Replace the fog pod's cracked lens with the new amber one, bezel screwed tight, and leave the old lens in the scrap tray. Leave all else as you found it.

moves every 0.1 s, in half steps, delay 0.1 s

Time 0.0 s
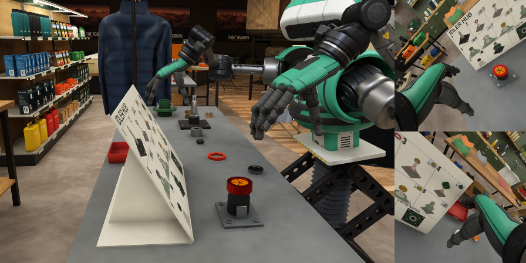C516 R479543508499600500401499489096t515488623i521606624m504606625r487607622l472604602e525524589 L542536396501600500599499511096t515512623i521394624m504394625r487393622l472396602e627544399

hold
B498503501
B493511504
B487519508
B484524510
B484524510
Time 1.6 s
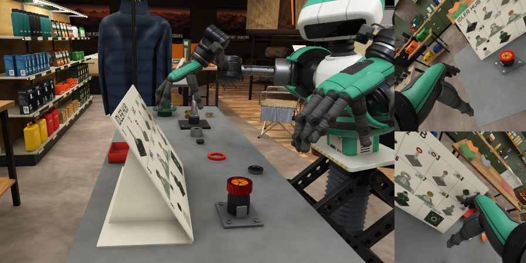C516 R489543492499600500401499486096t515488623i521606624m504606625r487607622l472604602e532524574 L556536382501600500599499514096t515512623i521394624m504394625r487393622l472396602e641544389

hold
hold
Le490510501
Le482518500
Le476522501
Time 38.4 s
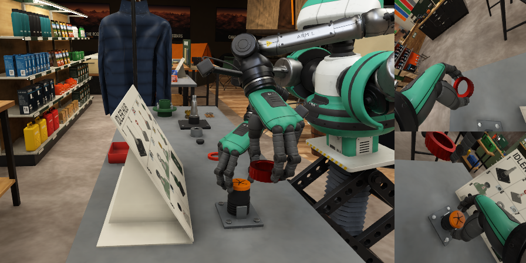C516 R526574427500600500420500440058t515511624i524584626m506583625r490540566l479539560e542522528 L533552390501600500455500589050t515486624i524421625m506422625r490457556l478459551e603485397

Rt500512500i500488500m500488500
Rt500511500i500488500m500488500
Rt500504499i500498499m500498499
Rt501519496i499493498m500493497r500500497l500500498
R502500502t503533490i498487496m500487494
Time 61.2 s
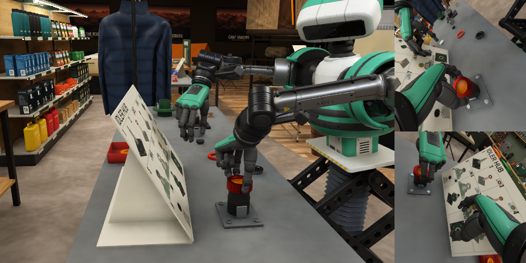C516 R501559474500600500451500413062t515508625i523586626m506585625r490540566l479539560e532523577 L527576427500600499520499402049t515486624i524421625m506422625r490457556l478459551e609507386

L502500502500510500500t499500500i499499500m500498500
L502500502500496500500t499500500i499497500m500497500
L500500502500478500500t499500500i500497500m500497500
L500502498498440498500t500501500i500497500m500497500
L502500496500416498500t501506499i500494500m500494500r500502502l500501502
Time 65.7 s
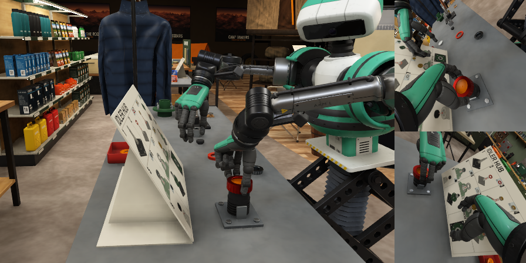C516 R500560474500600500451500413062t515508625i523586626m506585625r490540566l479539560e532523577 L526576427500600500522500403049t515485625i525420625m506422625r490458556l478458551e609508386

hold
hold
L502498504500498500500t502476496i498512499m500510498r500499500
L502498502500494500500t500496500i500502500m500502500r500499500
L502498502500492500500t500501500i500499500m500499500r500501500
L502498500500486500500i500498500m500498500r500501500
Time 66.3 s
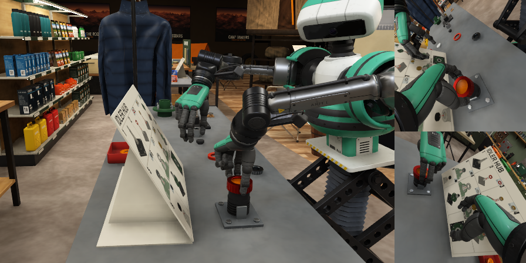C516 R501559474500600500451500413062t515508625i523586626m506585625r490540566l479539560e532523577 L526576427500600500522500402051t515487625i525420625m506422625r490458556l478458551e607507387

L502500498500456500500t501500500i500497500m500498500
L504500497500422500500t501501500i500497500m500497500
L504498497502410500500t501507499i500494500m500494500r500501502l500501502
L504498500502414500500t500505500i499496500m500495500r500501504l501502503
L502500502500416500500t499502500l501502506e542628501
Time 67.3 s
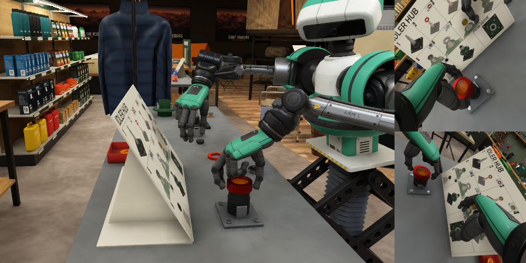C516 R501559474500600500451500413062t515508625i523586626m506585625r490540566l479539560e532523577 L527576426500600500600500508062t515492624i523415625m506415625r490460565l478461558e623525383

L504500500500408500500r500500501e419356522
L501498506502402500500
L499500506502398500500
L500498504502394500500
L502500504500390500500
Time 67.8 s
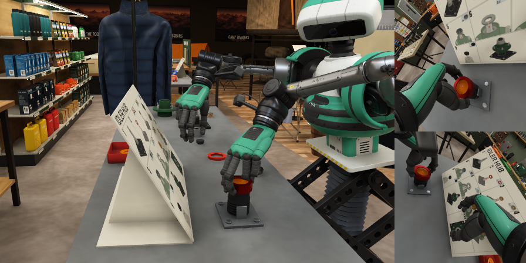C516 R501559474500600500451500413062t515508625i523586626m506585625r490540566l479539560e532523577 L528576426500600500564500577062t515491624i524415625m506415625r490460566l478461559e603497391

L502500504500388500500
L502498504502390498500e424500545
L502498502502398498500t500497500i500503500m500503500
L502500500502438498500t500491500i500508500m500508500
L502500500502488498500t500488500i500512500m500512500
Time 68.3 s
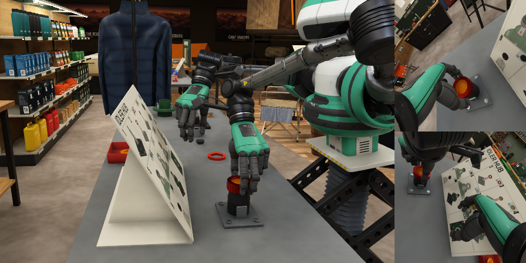C516 R501559474500600500451500413062t515508625i523586626m506585625r490540566l479539560e532523577 L528576427500600499468501595060t515491624i524416625m506415625r490460566l478461559e580492405

L502498498502546500500t500497500i500501500m500501500
L500498496500590500500t501484498i499507499m500505498r500500498l501500498
L500498496498608500500t502470493i498513498m500511496r500500497
L500498496498610500500t503463490i498517497m500515495r500500497l501500497
L498498496498610500500m500514496r500500497e600544436
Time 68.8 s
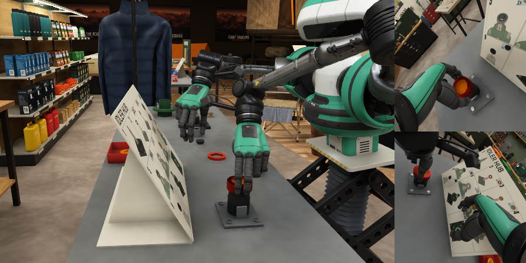C516 R501559474500600500451500413062t515508625i523586626m506585625r490540566l479539560e532523577 L528576427500600500515500599051t515486624i524420625m506421625r490460564l479460558e588492400

L498498496500608500500t503462489i499521496m500517495r500500497l500500498
L498498496500604502500r500500497l500500498
L497498496500598502500t502462489r500500497l500500498
L496498498498594502500
L496498500500590502500r500499497l500499498e565640492
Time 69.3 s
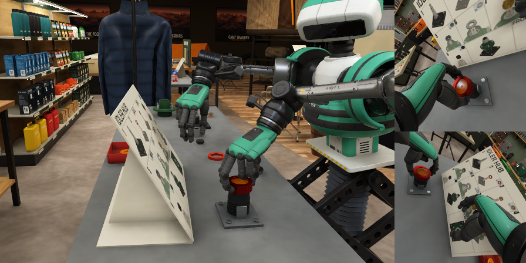C516 R501559474500600500451500413062t515508625i523586626m506585625r490540566l479539560e532523577 L528576426501600500591499541049t516485624i525420625m507422625r490460560l479460554e617512384

L496498500500590500500
L498498500500592500500
L498500500500594500500r500499499l500499498
L498500502500594500500
L500498500500590500500
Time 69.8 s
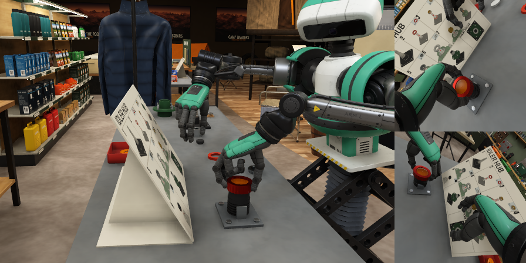C516 R501559474500600500451500413062t515508625i523586626m506585625r490540566l479539560e532523577 L527576427501600499590499457049t514485624i525420625m507421625r490459557l478459552e625531383

L500498500500590500500t505462489m499517496r499499499
L498498502500594500500
L498498504502586500500t503475494i498513498m500512497r500499500
L500498504502548500500t500494500i500503500m500503500r501500500
L500498502502510500500t498500500i500499500m501499500
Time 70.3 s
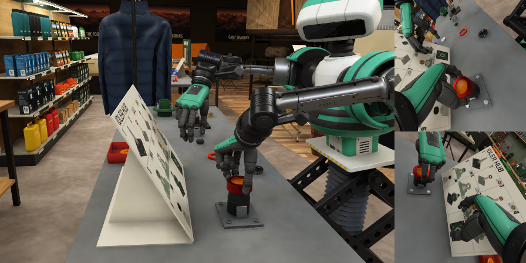C516 R501559474500600500451500413062t515508625i523586626m506585625r490540566l479539560e532523577 L527577427500600499527499404050t516486624i524420625m506422625r490458556l478458551e609508386

L502498500500496500500t498500500i500498500m500498500r500501500
L502498500500482500500t498500500i500497500m500497500
L502500496500448500500t499501500i500497500m500497500
L503500494500418500500t500506499i500494500m500494500r500501502l500501501
L504500497500410500500t501505500i500497500r500501504l500501503
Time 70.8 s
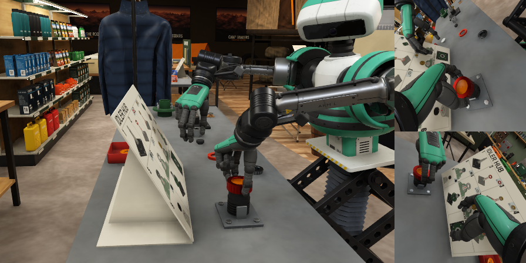C516 R500559474500600500451500413062t515508625i523586626m506585625r490540566l479539560e532523577 L527577426500600500540500408056t514489625i524417625m506418625r490459556l478459551e613510385

L504498502500412500500t501502500m500497500l501503504e557626493
L500498504500410500500i499502500m500501500r500500506l501501505
L498500498500404500500m500501500
L500500496500404500500t500499500r500500504l500500503e504518502
L502498498500412500500
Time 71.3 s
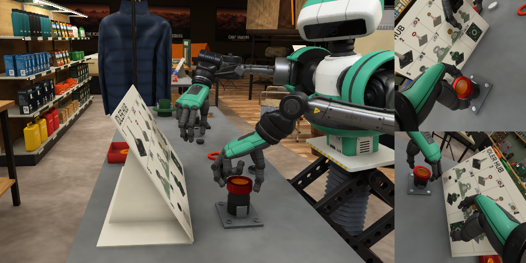C516 R501559474500600500451500413062t515508625i523586626m506585625r490540566l479539560e532523577 L527576426501600500596500470062t515492624i524415625m506415625r490460563l479461556e626535384

L502498498498420500500r500500502l500500502e467368492
L504500497498418500500e443340507
L502500500500408500500e415366524
L499500506502400500500
L499500506502394500500
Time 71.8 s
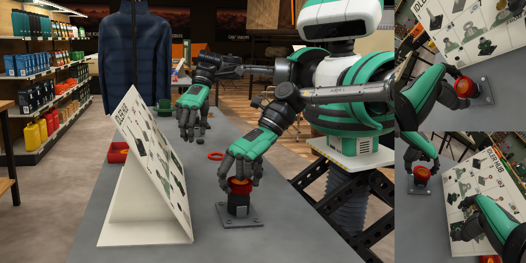C516 R501559474500600500451500413062t515508625i523586626m506585625r490540566l479539560e532523577 L528576426500600500586500550062t515492624i523415625m506415625r490460566l479461559e614508385

L502498504500390500500
L502498504500390500500
L502498502502390500500
L502500502502390498500e428502544
L502500502502404498500
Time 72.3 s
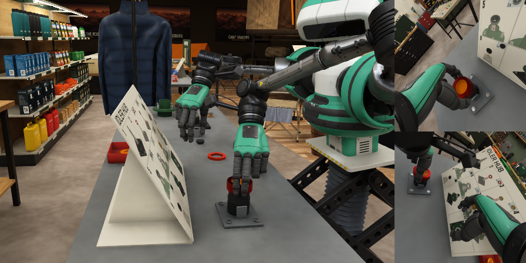C516 R501559474500600500451500413062t515508625i523586626m506585625r490540566l479539560e532523577 L528576427499600500493500600062t515492624i523415625m506415625r490460566l479461559e582492403

L502498500502444498500
hold
hold
L500498500500500500500
L500500500
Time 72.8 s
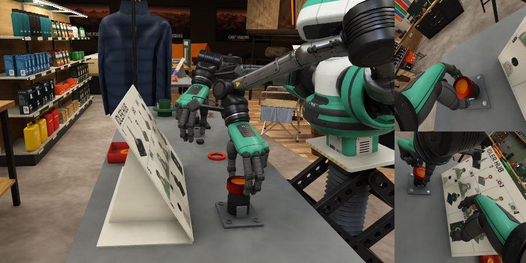C516 R501559474500600500451500413062t515508625i523586626m506585625r490540566l479539560e532523577 L528576427500600500459500591062t515492624i523415625m506415625r490460566l479461559e579493405

L500500500
Lt500496500i500504500m500504500
L500498500500504500500t500491500i500510500m500509500
L500498498500518500500t500488500i500512500m500512500
L500500498500558500500t500499500i500501500m500500499
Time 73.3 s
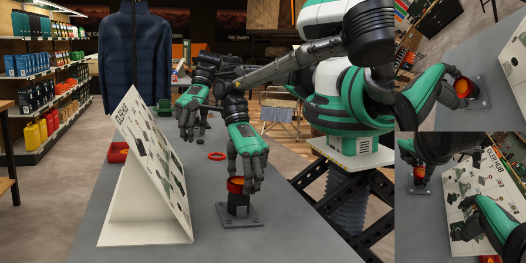C516 R501559474500600500451500413062t515508625i523586626m506585625r490540566l479539560e532523577 L528576427500600500461500592053t515488625i523419626m506420625r490460566l479461559e580492405

L500500498500594500500t501484498i500506499m500504498r500500498l500500499
L500500498498608500500t503470494i499513498m500511497r500500497l501500497
L500500496498610500500t503463490i499518497m499516496e586526442
L498498496498610502500r500500497l501499497
L498498496500608502500t503462489i498521496m500518495r499500497
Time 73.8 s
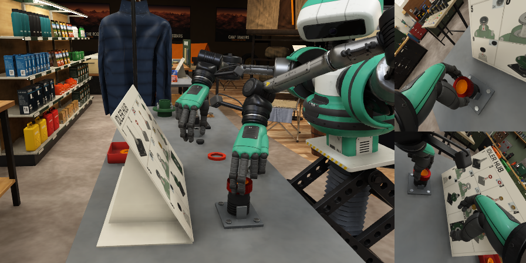C516 R501559474500600500451500413062t515508625i523586626m506585625r490540566l479539560e532523577 L528576426501600500539499592050t515486624i524420625m506421625r491460563l479461557e594494395

L497498496500600500500l500500498
L496498498498594502500r500500497l500500498
L498498498498590502500l500500498
L498500500500588500500
L498500500500590500500t501462489r500499498l500499498
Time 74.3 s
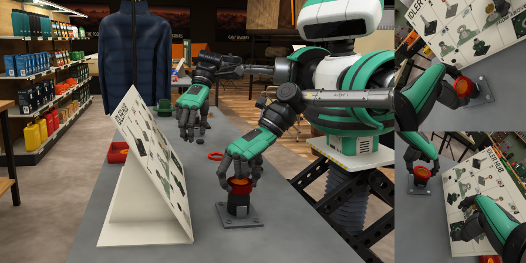C516 R501559474500600500451500413062t515508625i523586626m506585625r490540566l479539560e532523577 L527577426501600500599499515049t516485625i524420625m506422625r490460559l479460553e624527383

L498500500500594500500
L498500502500596500500
L500500502500594500500r499499499l500499499
L500500500500590500500e456402499
L500500500500590500500
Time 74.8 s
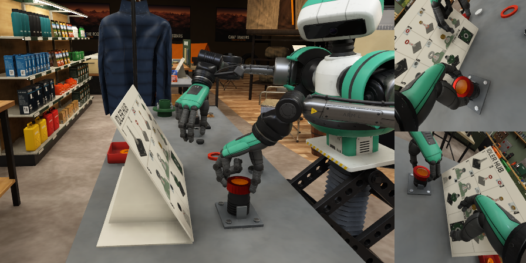C516 R501559474500600500451500413062t515508625i523586626m506585625r490540566l479539560e532523577 L527577427501600499580499440049t514485624i524421625m506421625r490459557l478459551e623525383

L500500502500596500500t503463489r500499499
L500498504500582500500t502477496i499513499m500511498
L500498504502542500500t500496500i500502500m500502500r500501500
Lt500501500i500499500m500499500r500501501
L502498502500496500500t499500500i500498500m500498500
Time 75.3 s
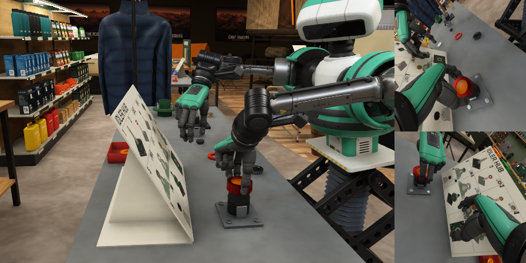C516 R501559474500600500451500413062t515508625i523586626m506585625r490540566l479539560e532523577 L527577427500600500522500403051t515487625i524420626m507421625r490458556l478458551e608508386

L502500500498478500500t499500500i500498500m500498500
L502500496498444498500t500501500i500497500m500497500
L503500494500418498500t501506499i500494500m500493500r500500502l500501502
L504500497500410500500t501505500r500502503l500501503
L502500502500412502500t501502500m500498500r500501506l501502506e559622493
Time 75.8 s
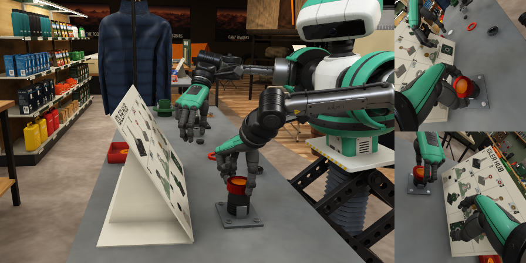C516 R501559474500600500451500413062t515508625i523586626m506585625r490540566l479539560e532523577 L527577426501600499556499417059t514490625i524416626m506417625r490459557l478458551e617514384

L500500504500410502500i500501500m500501500l500501504
L500500498500404500500t500498500r500501503l500500503
L500498496500402500500r500500502l500500502
L502498498500410502500r500500502
L502498498498418500500
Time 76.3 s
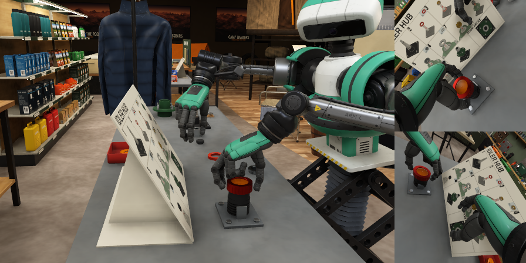C516 R501559474500600500451500413062t515508625i523586626m506585625r490540566l479539560e532523577 L527577426501600501600500490063t515492624i524414626m506415625r490461564l478460557e626534384

L502500496498416498500r500500502l501500501e433348508
L502500500500408500500i500501500e413378524
L501502506502402500500
L502500504500396500500l500501501
L502498504500392500500
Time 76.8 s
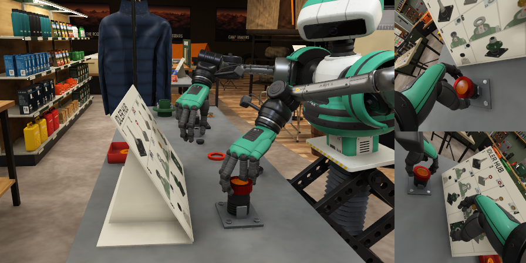C516 R501559474500600500451500413062t515508625i523586626m506585625r490540566l479539560e532523577 L528577426500600500574500568062t515492624i524415626m506415625r490460566l479460559e607502388

L502498504502390500500
L502500504502390498500
L502500502502390498500
L502498502502408498500t500496500i500504500m500505500e450510530
L502498502500452498500t500490500i500509500m500510500
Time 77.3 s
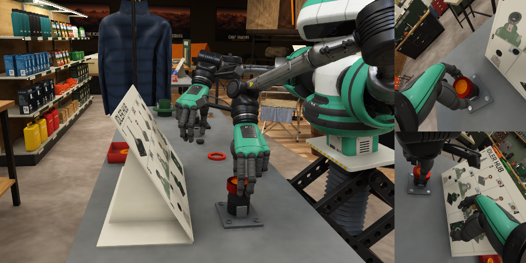C516 R501559474500600500451500413062t515508625i523586626m506585625r490540566l479539560e532523577 L528577427499600500480500598062t515492624i524415626m506415625r490460566l479461560e582492403

L500500500500506498500t500488500i500511500m500512500
L500498498500562500500t500498500i499501500m500501500
L500498496500596500500t501484498i498507499m500506498r500499498l500499498
L500500496500608500500t503469493i498513497m500513495r500500497l501500497
L498498496500610500500t503463490i499517497m500516495r500500497l501500497e592528439
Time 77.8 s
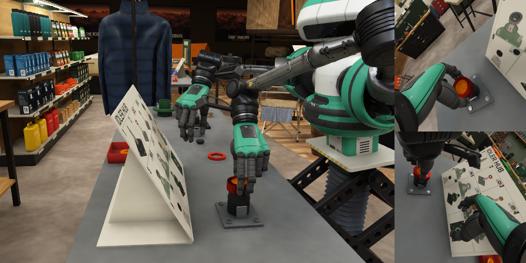C516 R501559474500600500451500413062t515508625i523586626m506585625r490540566l479539560e532523577 L528577427500600500500500600052t515488625i524420626m506421626r490460566l479461559e585492401

L498498496498610500500r500500497l501499497
L498498496498608502500t503462489i498520496m500518495r500500497l501500498
L498498496500600502500r500500497l500500498
L497498496500594502500t502462489r500500497l500500498
L496498498498590502500
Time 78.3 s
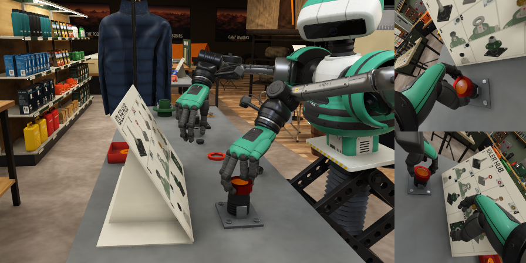C516 R501559474500600500451500413062t515508625i523586626m506585625r490540566l479539560e532523577 L528577426501600500585499553050t516486625i524420625m506422625r490460561l479460555e613508386

L498498498498588502500r500499497l500499498
L498498500500590500500
L498500500500594500500
L498500502502596500500m499519495r500499499l500499499
L500500502502592500500
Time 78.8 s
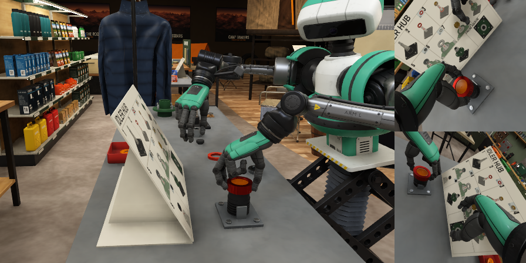C516 R501559474500600500451500413062t515508625i523586626m506585625r490540566l479539560e532523577 L527577426501600499595499470050t516485625i524420625m506421625r490459558l479459552e626532384

L500498500502588500500e456398501
L498498500500590498500r499499499
L498498502500596498500
L498498504502580500500
L498498504502542500500
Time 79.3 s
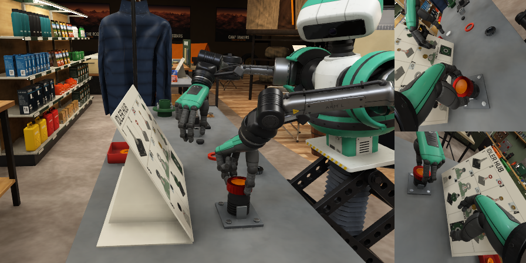C516 R501559474500600500451500413062t515508625i523586626m506585625r490540566l479539560e532523577 L527577427501600499538499407049t515485624i524420625m505421625r490458557l478458551e612509385

hold
Lt501463490i498519497m501517495r500499499l500500499
hold
Lt500479496i499511499m500510498
L500498502500496500500t500498500i500501500m499501500r500501501l500500501
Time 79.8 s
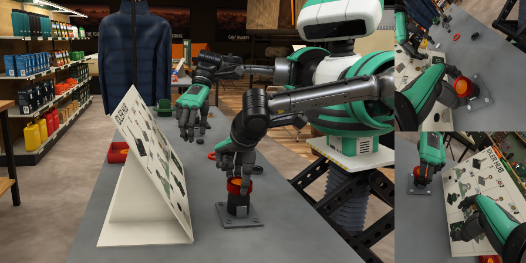C516 R501559474500600500451500413062t515508625i523586626m506585625r490540566l479539560e532523577 L527577427500600500520500402050t515486625i524421625m506422625r490457556l478458551e607507387

L502498500500492500500t500501500i500499500m499499500
L500498500500492500500i499498500m499498500
L500498498500476500500t501500500i499497500m500498500
L502500496500440500500t501501500i500497500m500497500
L505500495500414500500t501507500i500494500m500494500r500500502l501500501
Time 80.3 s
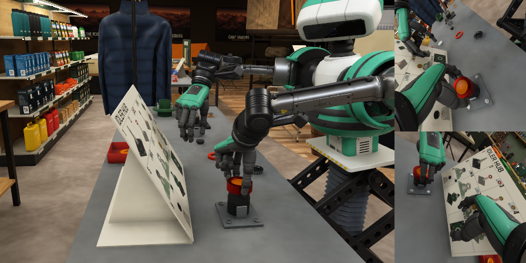C516 R501559474500600500451500413062t515508625i523586626m506585625r490540566l479539560e532523577 L527577427500600499530499404055t515489625i524418625m505420626r490458557l478458552e610508386

L504498498502410500500t500505500m501495500r500500504l501502505
L502498502502412500500t499502500m501497500r500501503l501501503e555632495
L500500502500406500500t499498500i500501500m501500500r500501506l501503504
L500500496500400500500i500503500r500501505l501502503
L500498498500408502500
